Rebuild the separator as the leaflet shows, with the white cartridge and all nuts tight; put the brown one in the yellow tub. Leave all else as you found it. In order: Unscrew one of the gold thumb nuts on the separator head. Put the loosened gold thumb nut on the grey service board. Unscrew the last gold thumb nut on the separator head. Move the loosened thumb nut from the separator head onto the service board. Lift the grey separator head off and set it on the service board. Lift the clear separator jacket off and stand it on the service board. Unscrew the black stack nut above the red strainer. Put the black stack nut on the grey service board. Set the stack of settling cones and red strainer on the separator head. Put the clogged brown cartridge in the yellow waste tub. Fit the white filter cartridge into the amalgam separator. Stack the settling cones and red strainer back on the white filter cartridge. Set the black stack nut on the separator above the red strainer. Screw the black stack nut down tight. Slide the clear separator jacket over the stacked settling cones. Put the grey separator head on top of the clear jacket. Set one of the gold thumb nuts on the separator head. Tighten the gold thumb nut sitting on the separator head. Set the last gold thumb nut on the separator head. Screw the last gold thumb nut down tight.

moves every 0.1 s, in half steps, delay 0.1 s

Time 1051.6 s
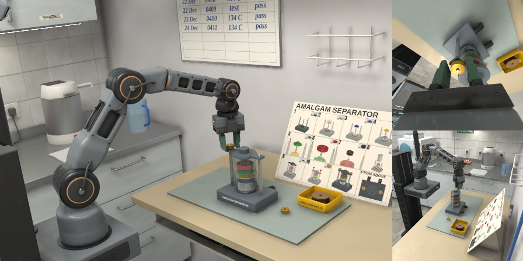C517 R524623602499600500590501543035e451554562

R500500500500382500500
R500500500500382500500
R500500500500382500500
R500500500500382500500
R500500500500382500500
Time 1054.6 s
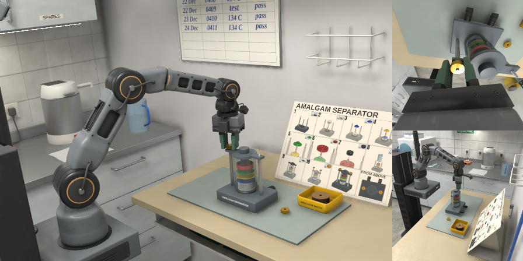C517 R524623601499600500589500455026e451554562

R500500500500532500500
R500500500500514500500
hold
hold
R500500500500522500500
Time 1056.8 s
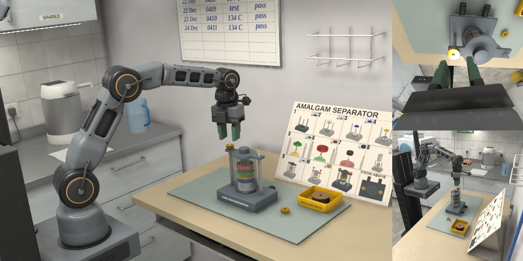C517 R525613594500600500593500464040e449551558

R519514400500396500500
R526534401500406500500
R531550409497414501500
R537560416498418499500
R543570427498420499500
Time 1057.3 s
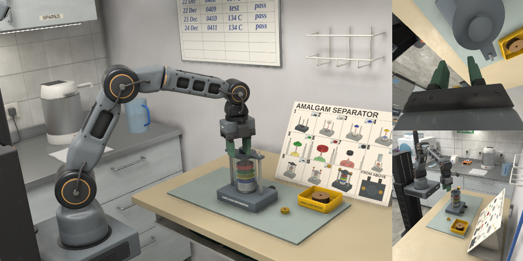C517 R533624567499600500584500554040e452551550

R550576438498422499500
R557580451500424500500
R562582466500424500500
R569582484498420499500
R576578504499420497500
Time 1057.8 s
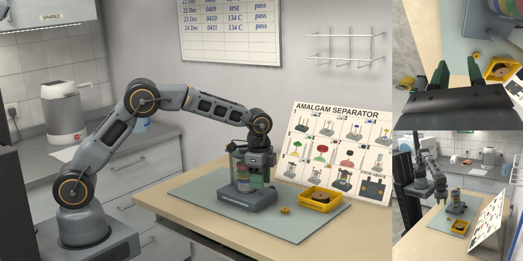C517 R547644557499600500535501594040e468565548

R575564522501424498500
R571546538500430500500
R551528539500450500500
R524512522501476498500
hold
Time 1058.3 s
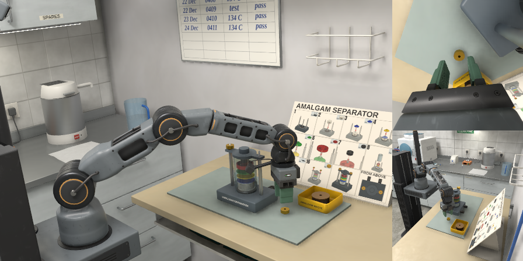C517 R562655564498600500484500599040e481584551

hold
hold
hold
R501522503
R501548503
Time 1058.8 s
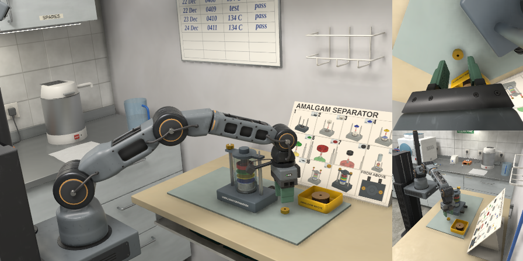C517 R562656564499600500484500599040e481584551

R501560503
R500552500
R500530500
R500510500
hold
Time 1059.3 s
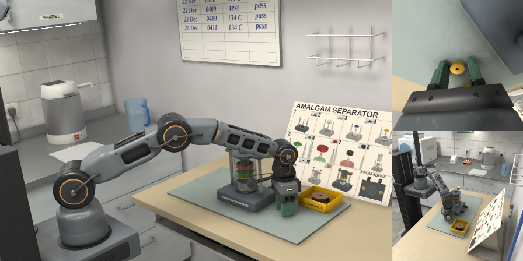C517 R562667564499600500484500599040e483589552

R500500500500500500476
R500500500
hold
hold
hold
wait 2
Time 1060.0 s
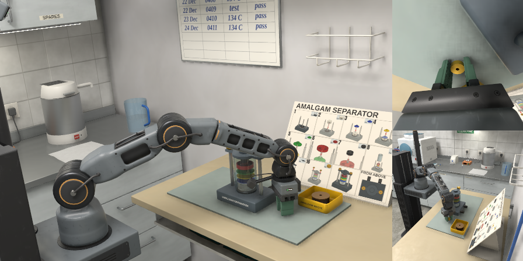C517 R562667564499600500484500599026e483589552

hold
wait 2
R500466500500480500500
R497432501500454500500
R495402502500426500500
R493392506500406500500
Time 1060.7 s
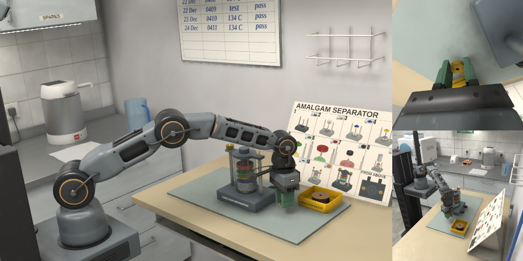C517 R561654564499600500454499589026e480583552

R490386509498396499500
R485390511498392499500
R483394515499386502500
R480402518499386502500
R479414520500386500500
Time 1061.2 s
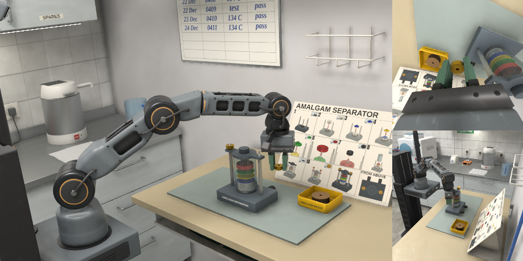C517 R558626568499600500400499508026e475574552

R476424523500386500500
R474440524500386500500
R473456526500386500500
R470474527499384502500
R472494528500386500500
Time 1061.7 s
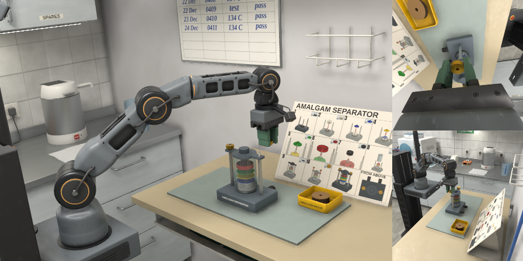C517 R551611575499600500444499417026e469567555

R473516526500392500500
R474528524500402500500
R483522515500440500500
R495508507500478500500
hold
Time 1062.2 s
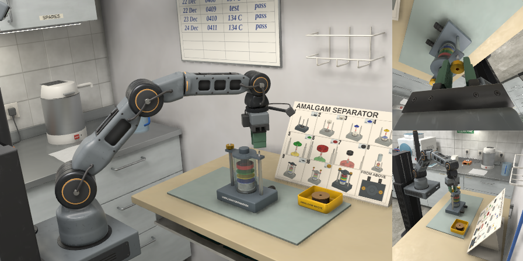C517 R546615580499600500508500400026e465563556

hold
R500506500500500500500
R500512500
R500516500
R500514500
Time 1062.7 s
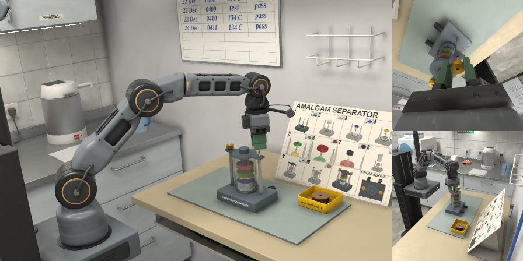C517 R546617580499600500508500400026e465563556

R500514500
R500512500
R498510499
hold
R500508500
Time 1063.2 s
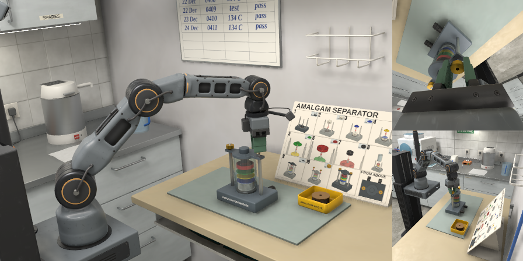C517 R546620579499600500508500400025e465563556

hold
hold
R502506501
R500512500
R500514500
R502512501500508500500
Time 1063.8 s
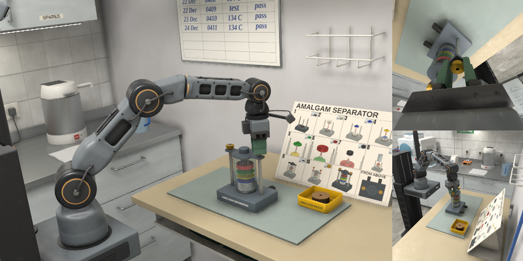C517 R546622579499600500508500400025e465563556

R502506501500550500500
R502504501500594500500
R502504501500616500500
R502504501500622500500
R502504501500622500500
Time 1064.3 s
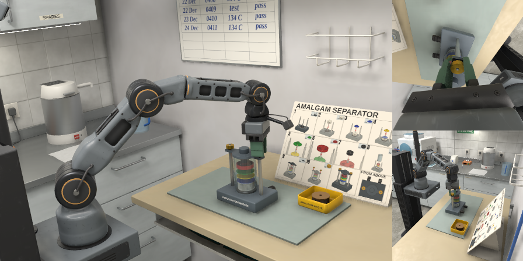C517 R546622579499600500443499418025e465563556

R502504501500622500500
R500504500500622500500
R500504500500624500500
R500504500500624500500
R500504500500622500500
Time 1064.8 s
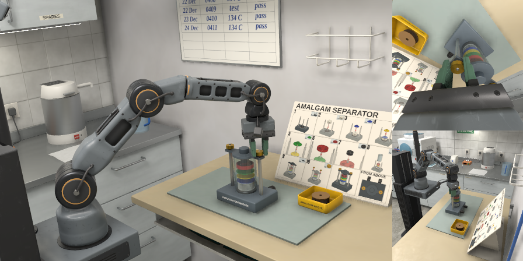C517 R546622579499600500401499515025e465563556

R500504500500622500500
R500504500500622500500
R500502500500622500500
R500502500500624500500
R499502502501624498500
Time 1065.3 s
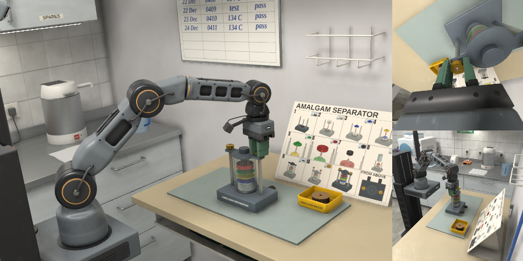C517 R546623579499600500482500598025e465563556

R499502502501622498500
R499502502500620500500
R499502502502620501500
R499502502502622501500
R499502502500622500500
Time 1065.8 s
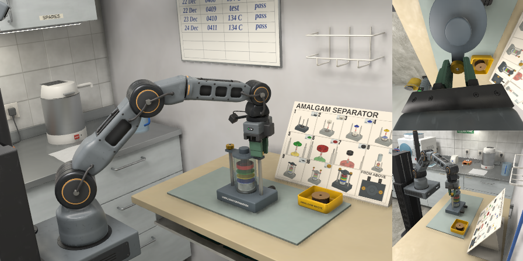C517 R546623579499600500573501568025e465563556

R499502502500622500500
R499502502501620498500
R501502503501622498500
R501502503500622500500
R501502503501620498500
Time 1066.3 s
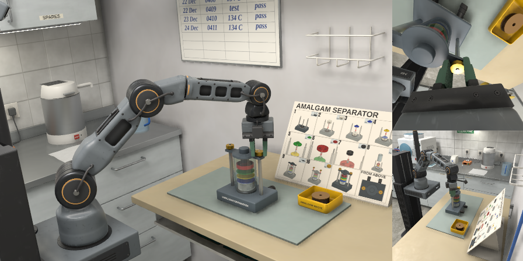C517 R546623579499600500593501463025e465563556

R501502503501614498510
R501502503500578500500
R501502503500530500500
R501502503500462500500
R501502503500408500500
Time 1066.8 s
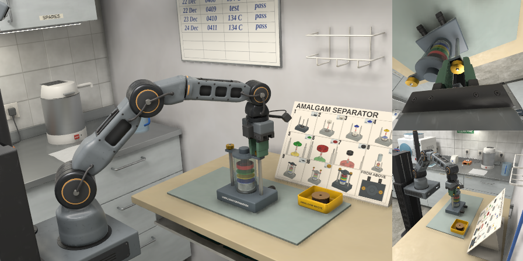C517 R546623579499600500559500419032e465563556

R502500501500382500500
R501498498500378500500
R500500500500378500500
R500500500500378500500
R500498500500378500500
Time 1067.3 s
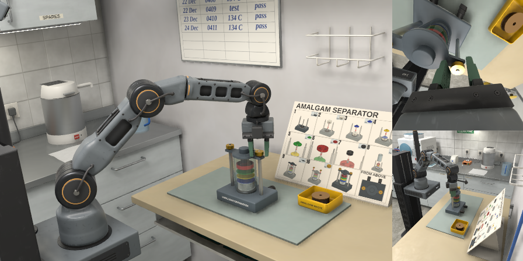C517 R546623580499600500600501505035e465563556

R500498500500378500500
R500500500500380500500
R500500500500378500500
R500500500500378500500
R500500500500378500500
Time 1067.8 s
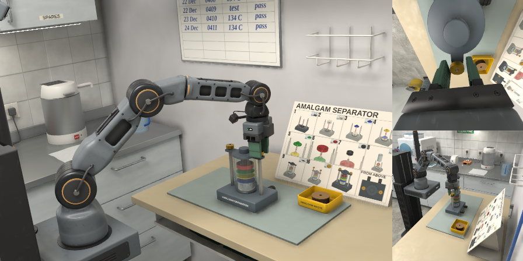C517 R546623580500600500539500592035e465563556

R500500500500380500500
R500500500500380500500
R500500500498378499500
R500500500498378499500
R500500500500380500500
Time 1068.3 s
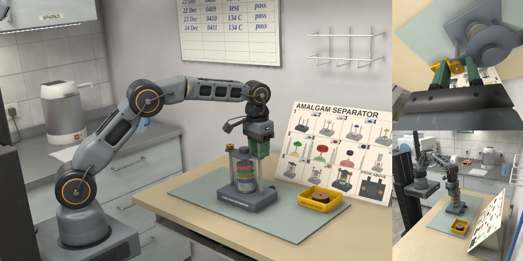C517 R546623580500600500434500575035e465563556

R500498500500380500500
R500498500500378500500
R500500500498378499500
R500500500498380499500
R500500500500378500500
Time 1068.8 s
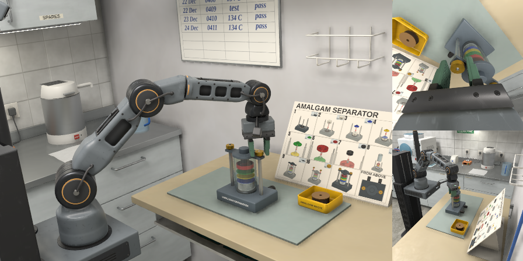C517 R546623579500600500407500463035e465563556

R500500500500378500500
R498500499500378500500
R498500499500378500500
R500498500500386500482
R500500500500422500500
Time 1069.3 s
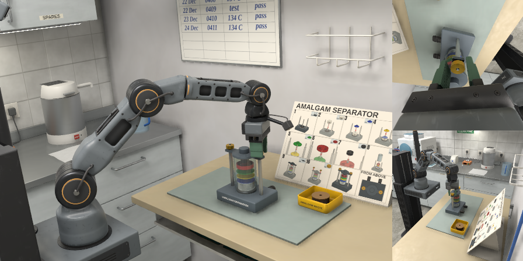C517 R546623579499600500482500402035e465563556

R500500500500464500500
R500500500500488500500
hold
hold
hold
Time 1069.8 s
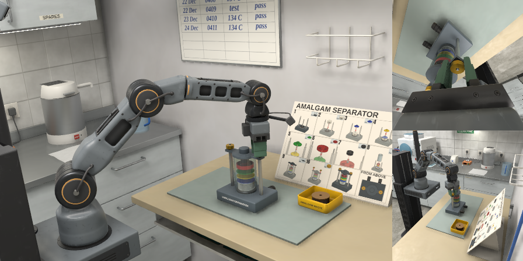C517 R546623579499600500508500400027e465563556

hold
R502500501500550500500
R502500501500600500500
R502500501500620500500
R500500500500622500500
R500500500500622500500
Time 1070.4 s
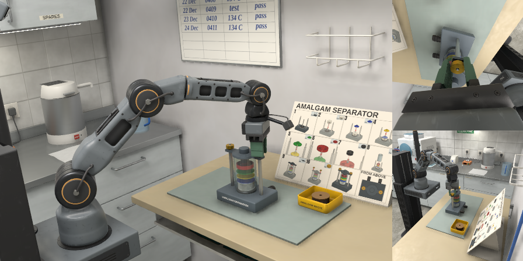C517 R546623579499600500443500418027e465563556

R500500500500622500500
R500500500500622500500
R500500500500622500500
R500500500500620500500
R500500500500620500500
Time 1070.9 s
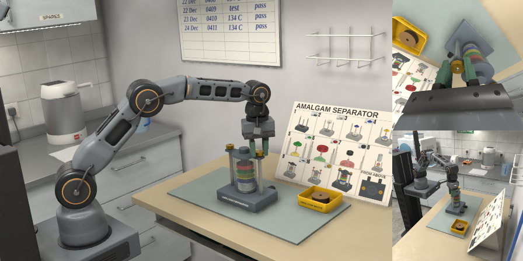C517 R546623579499600500401499516027e465563556

R500500500500622500500
R500500500500622500500
R500500500500622500500
R499500502500620500500
R499500502500622500500
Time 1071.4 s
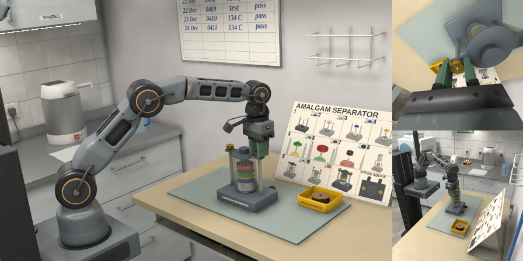C517 R546623579499600500471500596027e465563556

R499500502501622498500
R499500502501620498500
R499500502500622500500
R499500502502622501500
R499500502502622501500
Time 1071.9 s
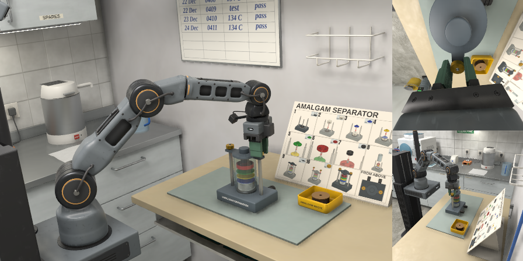C517 R546623579499600499574501567027e465563556

R499500502503622499500
R499500502501622498500
R499500502500620500500
R499500502500620500500
R499500502501622498500
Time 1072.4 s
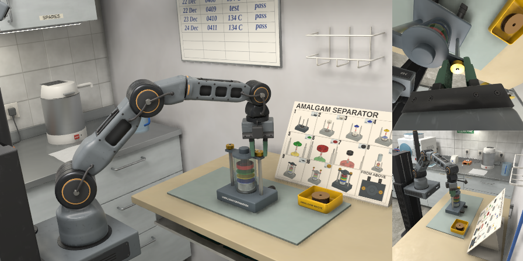C517 R546623579499600500593501463027e465563556

R499500502501614498510
R501500503500578500508
R501500503500530500500
R499500502500464500500
R498500499500408500500
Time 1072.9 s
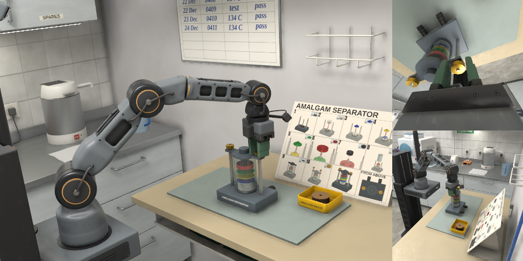C517 R546623580499600500559500419035e465563556

R501500498500382500500
R503500499500378500500
R500500500500380500500
R500500500500380500500
R500500500500378500500
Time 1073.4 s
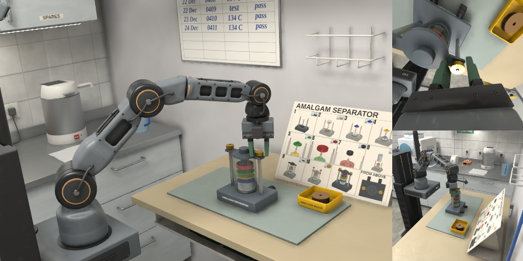C517 R546623580499600500599501516035e465563556

R500500500500378500500
R500500500500378500500
R500498500500378500500
R500500500500378500500
R500500500500378500500
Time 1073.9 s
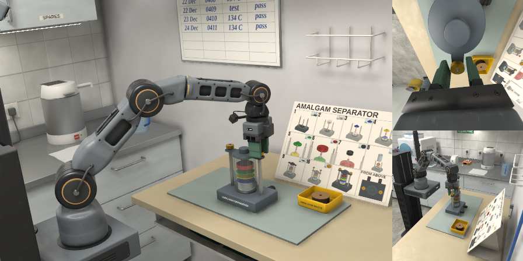C517 R546623579499600500539500592035e465563556

R500500500500380500500
R500500500500380500500
R500500500498378499500
R500500500498378499500
R500500500500380500500
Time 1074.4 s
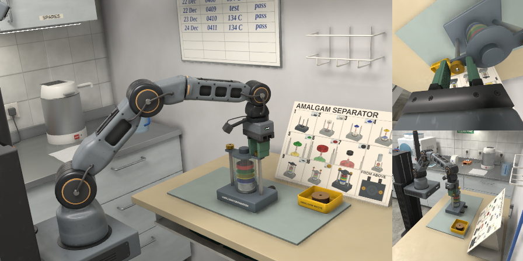C517 R546623579500600500434500575035e465563556

R500500500500380500500
R500500500500378500500
R500500500500378500500
R500500500500380500500
R500500500498378499500
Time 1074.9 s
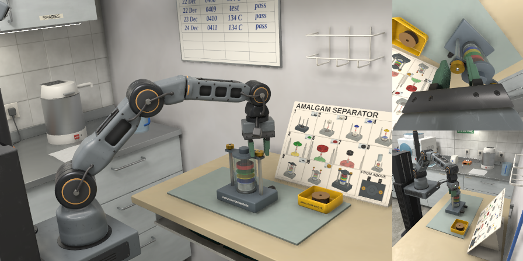C517 R546623579499600500404499473035e465563556

R500500500498378499500
R500500500500380500500
R500500500500378500500
R500500500500386500482
R500498500500424500500
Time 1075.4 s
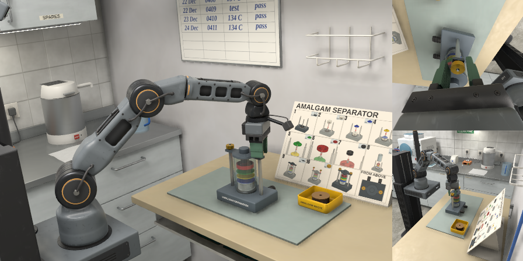C517 R546623579499600500482500402035e465563556

R500500500500464500500
R500500500500488500500
hold
hold
hold
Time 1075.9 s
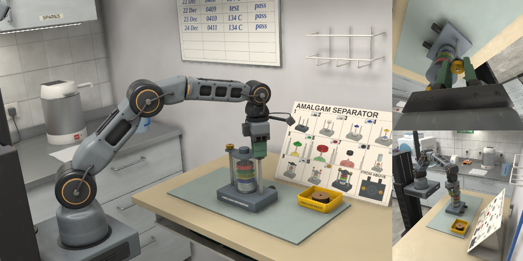C517 R546623579499600500508500400026e465563556

hold
R499500502500550500500
R499500502500600500500
R499500502500620500500
R499500502500622500500
R499500502500620500500
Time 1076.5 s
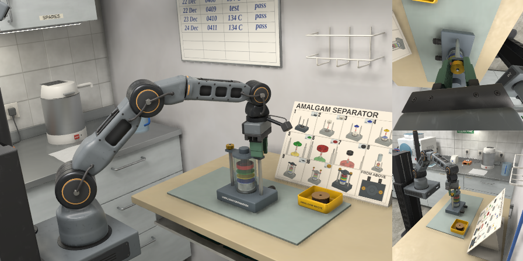C517 R546623579499600500434499425026e465563556

R499500502500622500500
R499500502501622498500
R499500502501622498500
R499500502500622500500
R500500500502620501500
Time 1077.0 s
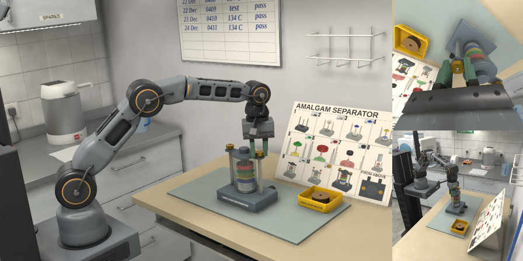C517 R546623579499600500404500527026e465563556

R499500502502622501500
R499500502500622500500
R499500502500622500500
R499500502500622500500
R499500502500622500500
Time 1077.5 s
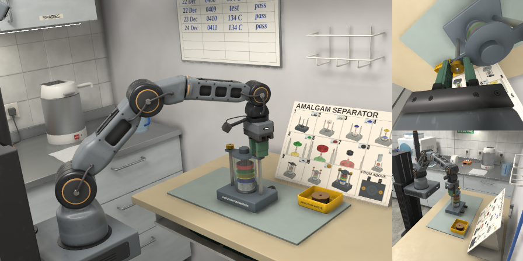C517 R546623579499600500482500598026e465563556

R499500502502620501500
R499500502502620501500
R499500502500622500500
R499500502500622500500
R499500502500620500500
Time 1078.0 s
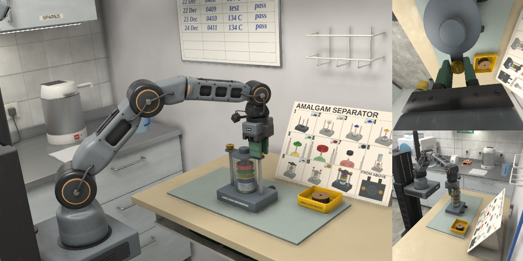C517 R546623579499600500581501559026e465563556

R499500502501622498500
R499500502501622498500
R500500500500622500500
R500500500502620501500
R500500500500622500500
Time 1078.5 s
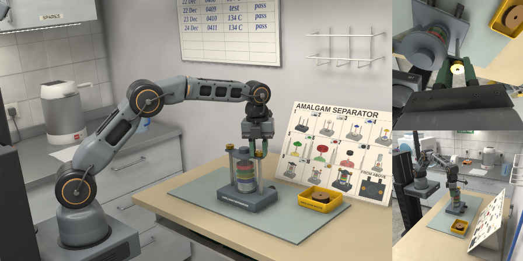C517 R546623579499600500588501453025e465563556

R500500500500614500510
R499500502500576500510
hold
R499500502500464500500
R500500500500410500500
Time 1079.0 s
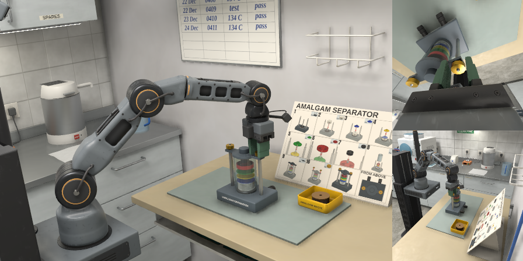C517 R546623580499600500558500419035e465563556

R501500498500386500500
R501500498500382500500
R500500500500382500500
R500500500500382500500
R500500500500382500500
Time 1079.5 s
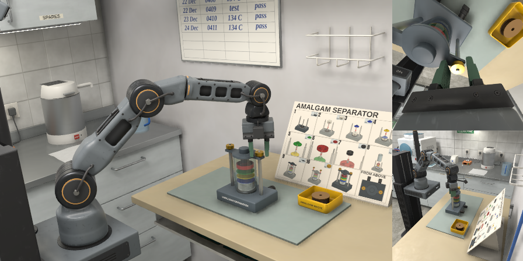C517 R546623579499600500599501513035e465563556

R500500500500382500500
R500500500500382500500
R500500500500382500500
R500500500500382500500
R500500500500382500500
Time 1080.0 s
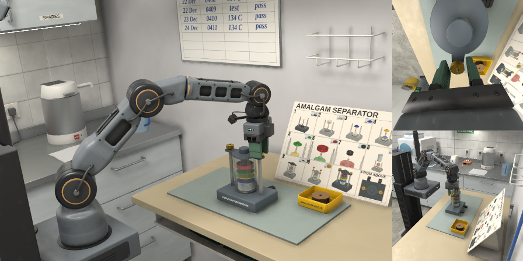C517 R546623579499600500524500597035e465563556

R500500500500382500500
R500500500500382500500
R500500500498382499500
R500500500498388499482
R500500500500424500500
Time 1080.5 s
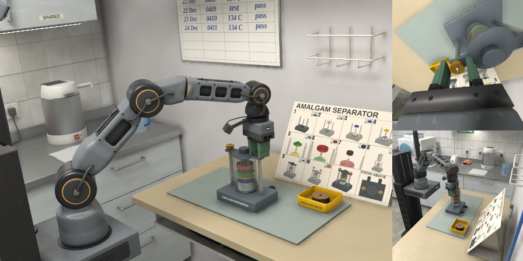C517 R546623579499600500429500570035e465563556

R500500500500472500500
R500500500500538500500
R500498500500592500500
R500498500500616500500
R498498499500620500500
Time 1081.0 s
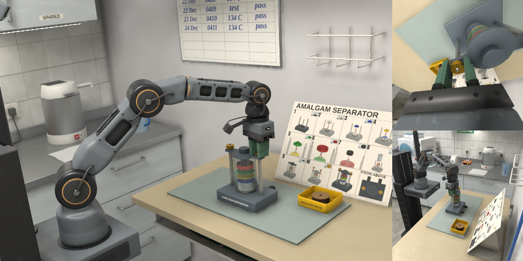C517 R546623579499600500470500595026e465563556

R499498502500620500500
R499500502501620498500
R499500502501620498490
R499500502501622498500
R499500502503622499500
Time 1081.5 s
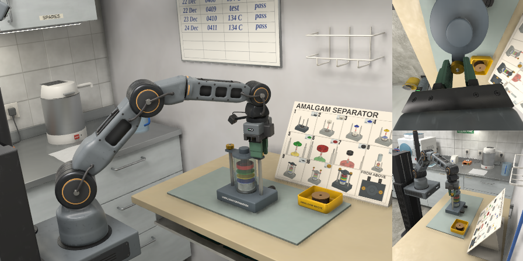C517 R546623579499600499579501561025e465563556

R499500502503622499500
R500500500501622498500
R500500500500622500500
R500500500500624500500
R500500500500618500490
